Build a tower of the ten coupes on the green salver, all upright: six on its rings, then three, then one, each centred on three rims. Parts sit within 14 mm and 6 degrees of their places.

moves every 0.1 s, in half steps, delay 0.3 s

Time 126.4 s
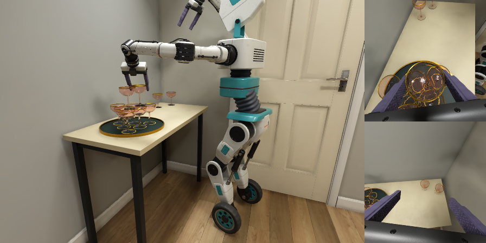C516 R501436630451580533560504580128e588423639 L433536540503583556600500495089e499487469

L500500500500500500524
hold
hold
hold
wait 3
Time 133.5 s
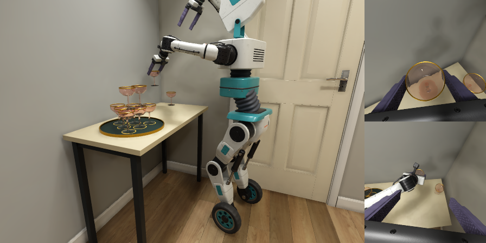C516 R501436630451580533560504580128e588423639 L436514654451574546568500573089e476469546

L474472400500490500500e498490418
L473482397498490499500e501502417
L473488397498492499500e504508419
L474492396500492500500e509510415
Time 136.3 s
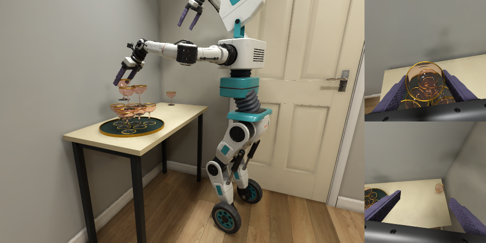C516 R501436630451580533560504580128e588423639 L406526537439574528542500591089e501489467

L496534502
L497540501
L500532500
L501522498
L500510500
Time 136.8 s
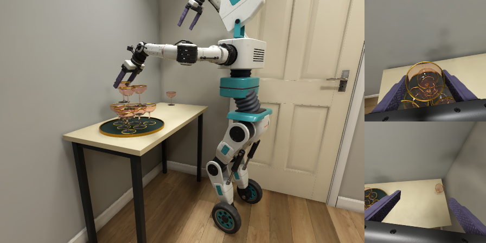C516 R501436630451580533560504580128e588423639 L406531538439574528542500591089e501489467

L500504500
hold
hold
hold
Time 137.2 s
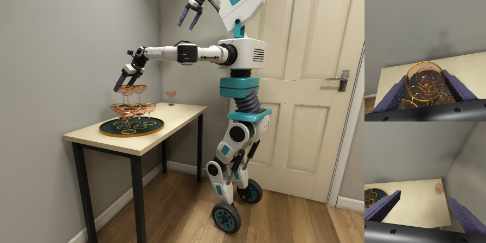C516 R501436630451580533560504580128e588423639 L406535537439574528542500591089e502489467

L500500500502500501524
hold
L500500500500500500500
hold
hold
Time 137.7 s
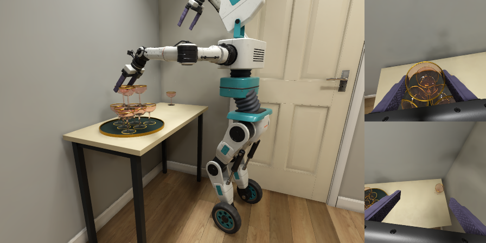C516 R501436630451580533560504580128e588423639 L406536537439574528542500591089e502489467

hold
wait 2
L502470501
L502440504
L510424525500502500500
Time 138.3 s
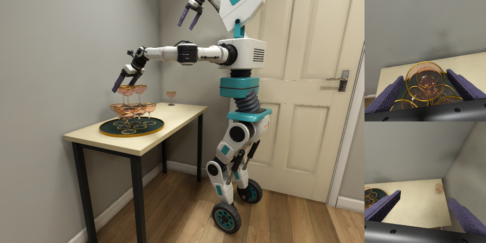C516 R501436630451580533560504580128e588423639 L406536538439574528542500591113e502489467

L518424550500504500500
L527444577500506500500
L535470594502508501500
L539490603501508503500
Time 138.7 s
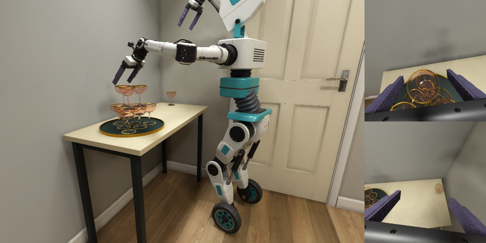C516 R501436630451580533560504580128e588423639 L407523541439574529543500590113e500488468

L539498606501510503500
L539500606502512501500
L539500603503512502500e467478545
L540500604503512502500e467476548
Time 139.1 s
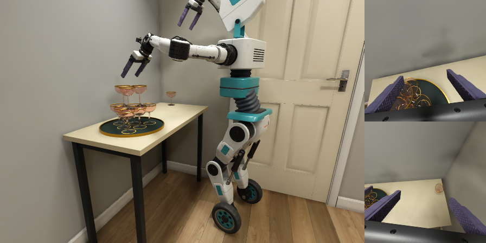C516 R501436630451580533560504580128e588423639 L415517562440573533548500588113e493484475

L539498606503514502500e466474557
L539500606502514501500
L539500606502514501500
L540500604503514502500
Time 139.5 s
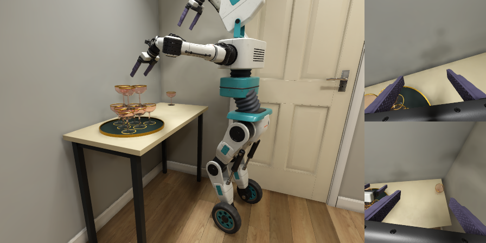C516 R501436630451580533560504580128e588423639 L424517585442571539556499583113e485480486

L540498604503514502500
L542500605503514502500e479482577
L539498606503514502500e483482582
L539498606503514502500e487488580
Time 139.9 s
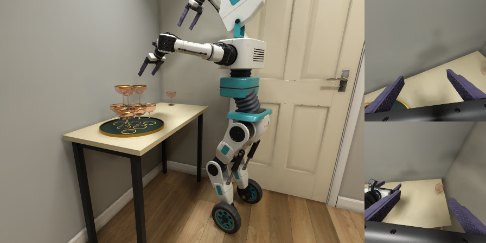C516 R501436630451580533560504580128e588423639 L434517611446570547565499576113e476475505

L540498604503514502500e492492580
L540500604501514503500e497492583
L540500604502514504500e502496587
L542502605503514502500e507498583
